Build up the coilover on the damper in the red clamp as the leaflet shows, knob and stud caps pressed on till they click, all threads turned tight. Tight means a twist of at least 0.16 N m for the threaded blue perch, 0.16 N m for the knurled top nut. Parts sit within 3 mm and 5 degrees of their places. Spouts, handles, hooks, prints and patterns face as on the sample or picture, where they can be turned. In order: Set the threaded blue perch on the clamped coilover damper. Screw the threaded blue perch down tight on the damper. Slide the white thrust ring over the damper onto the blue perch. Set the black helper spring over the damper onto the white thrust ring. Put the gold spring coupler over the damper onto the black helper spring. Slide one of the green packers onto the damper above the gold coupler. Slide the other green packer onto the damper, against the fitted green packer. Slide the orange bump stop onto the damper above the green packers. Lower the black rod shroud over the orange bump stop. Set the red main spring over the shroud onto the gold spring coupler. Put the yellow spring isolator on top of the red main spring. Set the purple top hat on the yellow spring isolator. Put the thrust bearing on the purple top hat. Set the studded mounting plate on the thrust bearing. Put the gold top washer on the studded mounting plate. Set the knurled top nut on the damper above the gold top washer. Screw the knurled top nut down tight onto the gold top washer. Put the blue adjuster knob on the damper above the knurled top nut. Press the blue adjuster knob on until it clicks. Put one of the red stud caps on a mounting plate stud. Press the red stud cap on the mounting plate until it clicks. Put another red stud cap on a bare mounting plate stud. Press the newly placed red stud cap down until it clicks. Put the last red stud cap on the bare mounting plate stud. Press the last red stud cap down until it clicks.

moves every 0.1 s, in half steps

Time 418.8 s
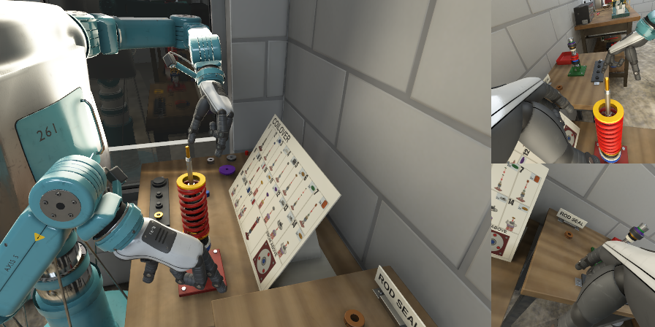C531 R476601333502599514599500485072t515488623i516605624m506544574e399602315 L477579405468588465427501569050t515498624i515409626m506456574e452537508

L501550595504512500500
L505550594504510498500
L509552594506510495500
L512552593507510493500
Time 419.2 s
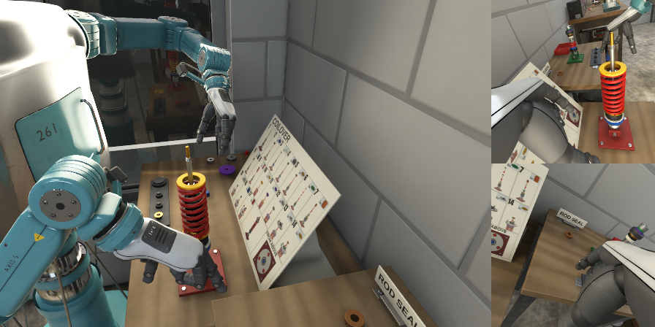C531 R476601332502599514599500485072t515488623i516605624m506544574e399602315 L478590425467589470432500574050t515498624i515409626m506456574e439540519

L514550591507510493500
L514550591507508493500
L512552593507508491500e464496520
L514552593507510491500
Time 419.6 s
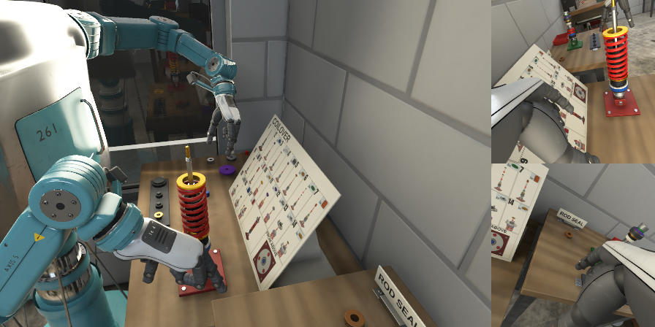C531 R476601332502599514599500484072t515488623i516605624m506544574e399602315 L481601445470592476437500578050t515498624i515409626m506456574e431540524

L514550591507510491500
L514552591507510491500
L512552593507510491500
L512552591505510493500
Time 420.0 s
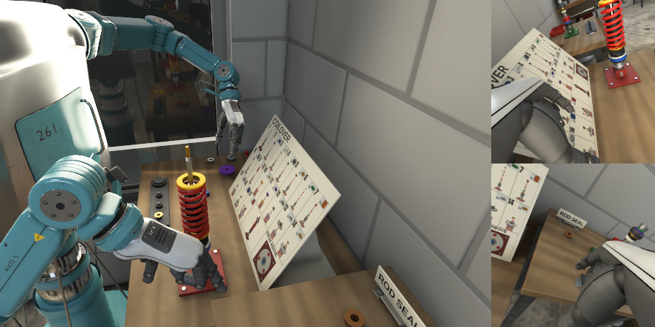C531 R476601332502599514599500484072t515488623i516605624m506544574e399602315 L484612465475595482443500582050t515498624i515409626m506456574e426541526

L510554591505512493500
L508558590506514495500
L506560588504516496500
L505560584502516498500
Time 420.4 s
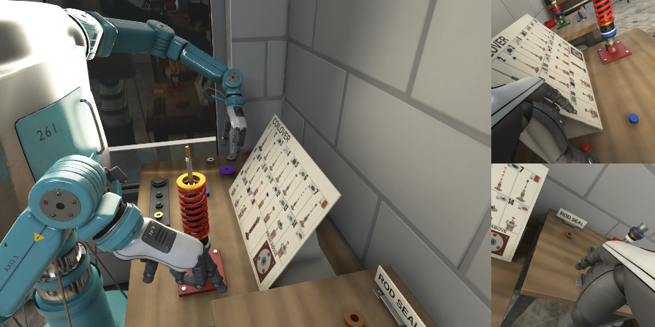C531 R476601332502599514599500484072t515488623i516605624m506544574e399602315 L486622482476596486449500586050t515498624i515409626m506456574e427546525

L503558582502516498500e526528479
L504548568502514498500e530526479
L502536550502510498500
L501522530502506500500
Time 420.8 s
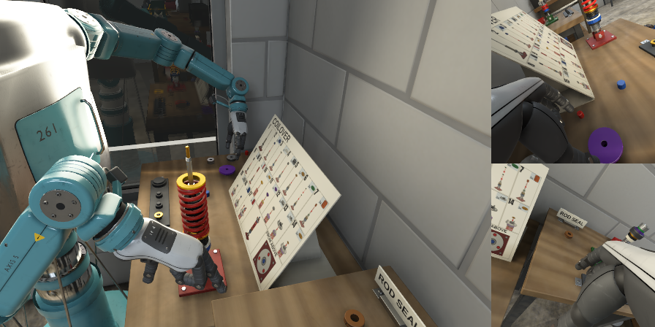C531 R476601332502599514599500484072t515488623i516605624m506544574e399602315 L487634499476596489459501591050t515498624i515409626m506456574e432552521

L502510514
hold
L500500500
hold
hold
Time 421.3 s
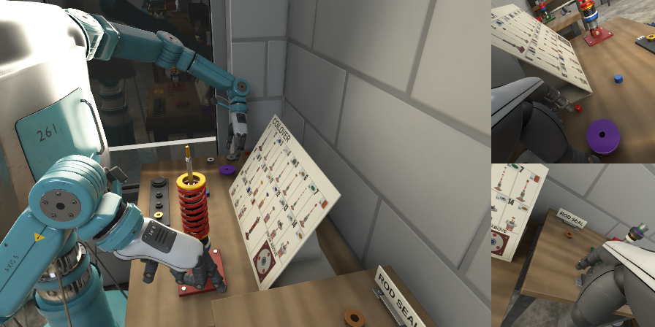C531 R476601332502599514599500484072t515488623i516605624m506544574e399602315 L487636500476596490460500592050t515498624i515409626m506456574e433553520

hold
L493518493
L487536487
L482546486
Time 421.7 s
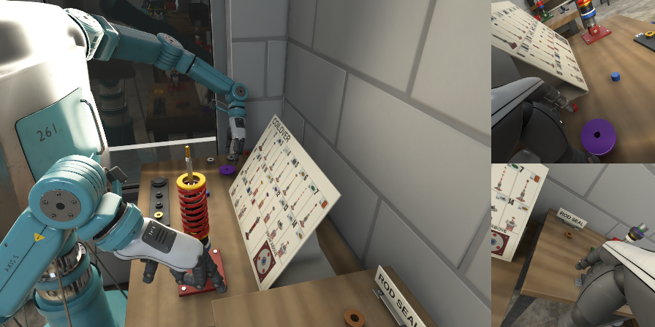C531 R476601332502599514599500484072t515488623i516605624m506544574e399602315 L485640499476596490461500592050t515498624i515409626m506456574e433554519

L485544488
L487540491
L491534493
L494532497
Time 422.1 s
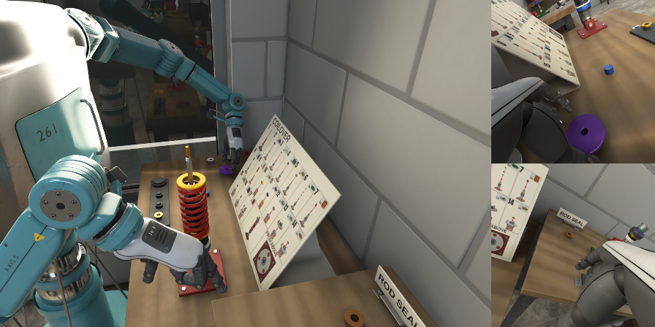C531 R476601332502599514599500484072t515488623i516605624m506544574e399602315 L483648497476596490460500592050t515498624i515409626m506456574e433559517

L494528497
L496516498
L498506500
hold
Lt500497500i500502500
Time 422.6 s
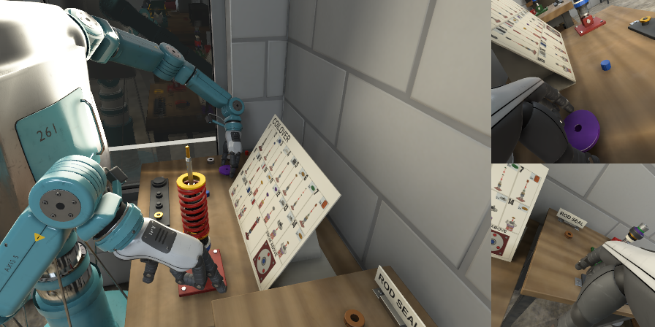C531 R476601332502599514599500484072t515488623i516605624m506544574e399602315 L482652497476596490460500592050t515498624i515409626m506456574e434561516

Lt500495500i500504500
Lt500495500i500504500
Lt500495500i500504500
Lt500495500i500504500
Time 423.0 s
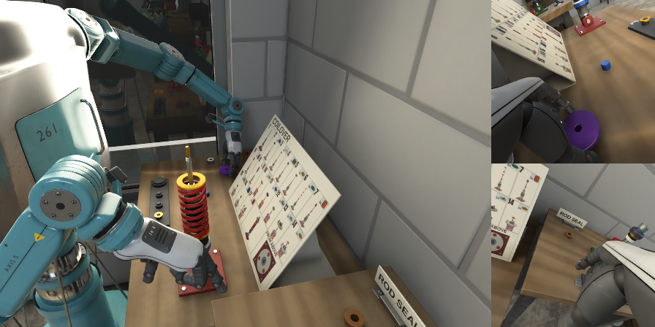C531 R476601332502599514599500484072t515488623i516605624m506544574e399602315 L482651497476596490460500592042t515492624i515414626m506456574e434561516

Lt500495500i500504500
Lt500496500i500504500
Lt500496500i500504500
Lt500501500i500501500
Lt501495500i501506500m500500499
Lt501489499i501512499m500500497
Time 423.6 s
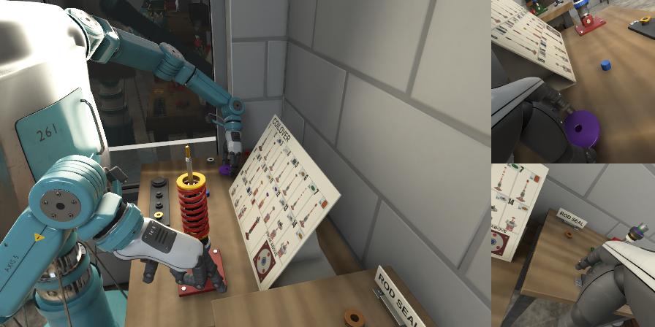C531 R476601332502599514599500484072t515488623i516605624m506544574e399602315 L482651497476597490460500592036t515488624i515418626m506456574e434561516

Lt501484498i501515498
Lm500500497
Lt501483498i501516498m500500497
Lm500500497
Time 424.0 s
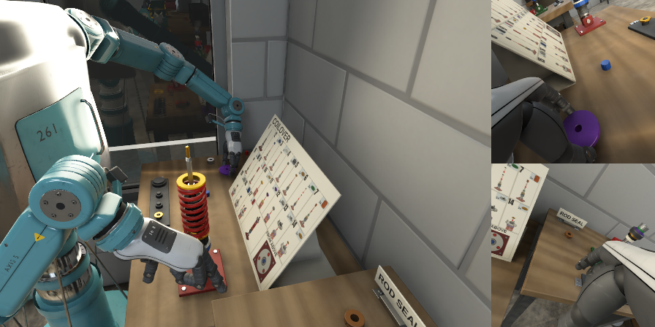C531 R476601332502599514599500484072t515488623i516605624m506544574e399602315 L482652497476597490460500592035t515487624i515419625m506456569e434561516

Lm500500497
Lm500500497
hold
L500488498m500500497
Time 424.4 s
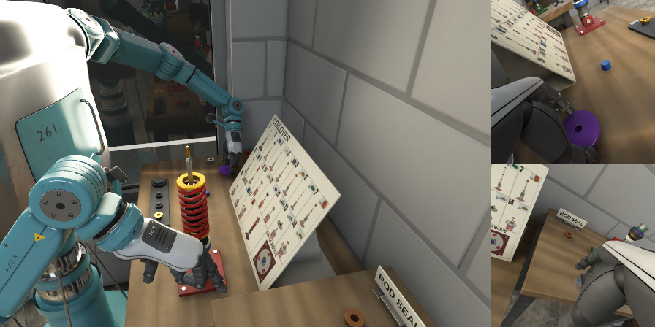C531 R476601332502599514599500484072t515488623i516605624m506544574e399602315 L482651497476596490460500592035t515487624i515419625m506456566e434561516

L500466496
L500454478500504500500
L496454448500508500500m500499498e490462519
L493456420500512500500e496464515
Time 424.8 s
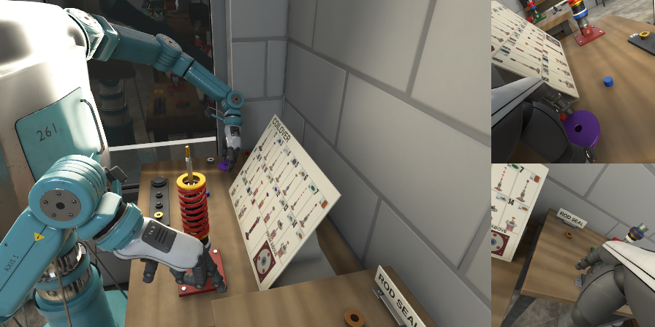C531 R476601332502599514599500484072t515488623i516605624m506544574e399602315 L481642489476597491464500593035t515487624i515419625m506455563e431555520

L489454407500514500500e499470510
L489450405500516500500e503474506
L492440408498516500500
L494430414498518500500
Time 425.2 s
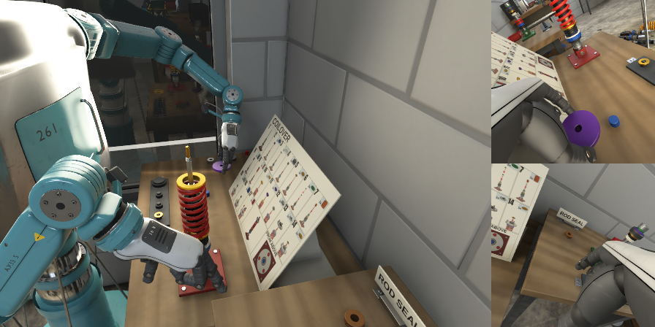C531 R476601332502599514599500484072t515488623i516605624m506544574e399602315 L479633472475597494474500596035t515487624i515419625m506455563e432549521

L495422420498520500500
L495418424500522500500
L495418424500522500500
L497418424498520500500
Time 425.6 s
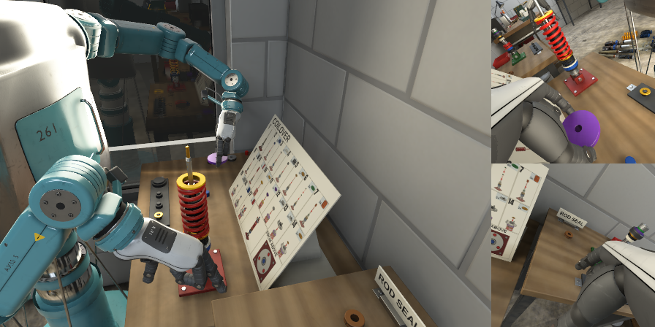C531 R476601332502599514599500484072t515488623i516605624m506544574e399602315 L478616456475597498489499599035t515487624i515419625m506455563e437546520

L497418424498520502500e538482478
L495420424500520502500e545478471
L495420424500520500500e547478467
L496420426500522500500e548478462
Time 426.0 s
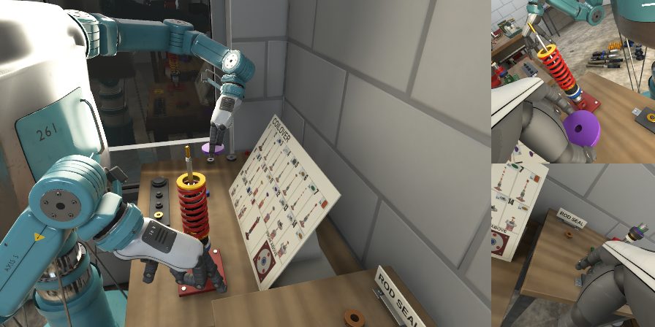C531 R476601332502599514599500484072t515488623i516605624m506544574e399601315 L477597438475597502505500600035t515487624i515419625m506455563e445541514

L496418426498522500500
L495418424498520500500
L495418424500520500500
L496418426500520502500
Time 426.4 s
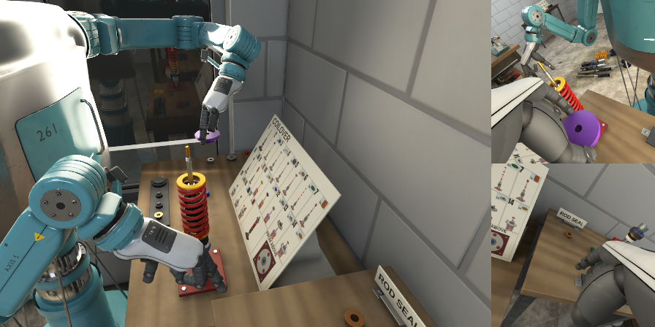C531 R476601332502599514599500484072t515488623i516605624m506544574e399602315 L476579422475597506521499598035t515487624i515419625m506455563e456537503

L495418424500520502500
L497420424498520500500e544460427
L495420424498520500500
L493432418500516500500
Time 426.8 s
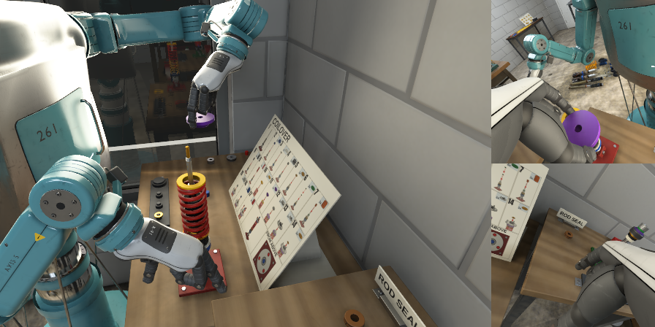C531 R476601332502599513599500484072t515488623i516605624m506544574e399602315 L475562406476597509535500594035t515487624i515419625m506455563e466529488

L489452407500510500500
L487476403500502500500e521478419
L486496407500494500500e514486430
L488514429e509500451
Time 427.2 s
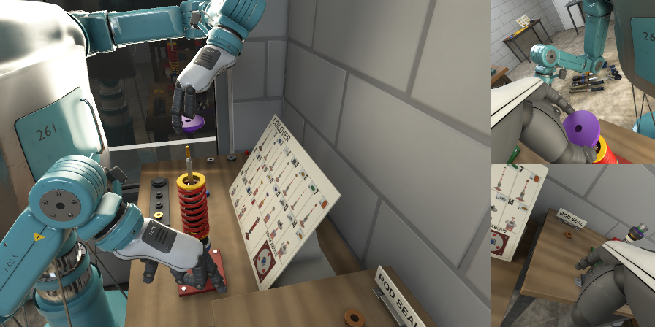C531 R476601332502599514599500484072t515488623i516605624m506544574e399601315 L473558388475596510536499593035t515487624i515419625m506455563e470524470

L494528460498496498500e505512475
L498526486
L500514498498498500500
hold
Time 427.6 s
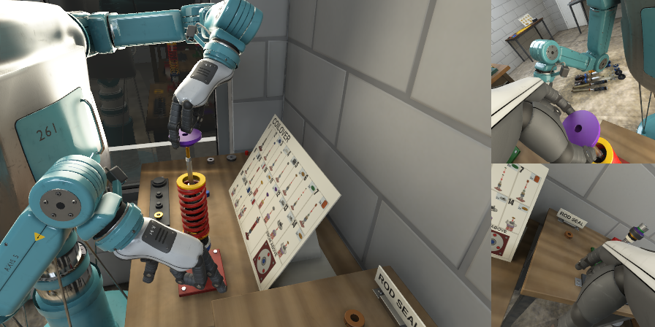C531 R476601333502599514599500484072t515488623i516605624m506544574e399601315 L472563383476597509534500594035t515487624i515419625m506455563e471526467

hold
hold
L502506502t500483498i502517498
L502512502
L502524502
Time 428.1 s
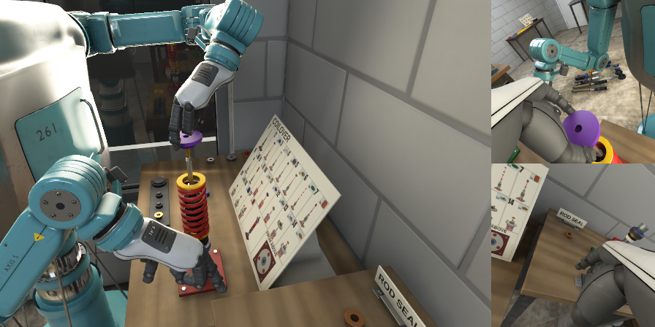C531 R476601332502599514599500484072t515488623i516605624m506544574e399601315 L472564383476597509534500594035t514487624i516419625m506455563e471527467

L500532500
L500532500
L500526500
L500524500
